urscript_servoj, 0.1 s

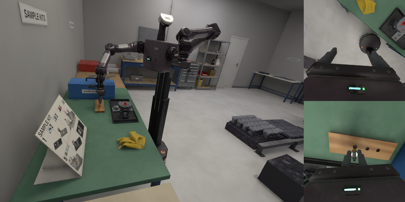R joints 81 33 -119 73 -55 2 -31, 521 -232 71, 0 0 -100, -27 -96 0, 21. L joints 16 133 -11 123 -72 39 119, 333 420 445, 0 0 -100, 0 -100 0, 110. Torso joints 921. Base. Camera 1197 913 661, -72 -58 -38, -66 74 14
servoj([1.4100, 0.5703, -2.0836, 1.2790, -0.9546, 0.0265, -0.5457]) # right
rq_move(207) # right
servoj([0.2770, 2.3205, -0.1905, 2.1463, -1.2522, 0.6738, 2.0775]) # left
rq_move(0) # left
set_torso([0.921])
set_base([0.000, 0.000, 0.0000])

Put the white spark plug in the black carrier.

servoj([1.4576, 0.5813, -2.0838, 1.4162, -0.9881, -0.0132, -0.4439]) # right
rq_move(235) # right
servoj([0.2762, 2.3194, -0.1920, 2.1458, -1.2512, 0.6720, 2.0770]) # left
set_base([0.000, 0.000, -0.0002])
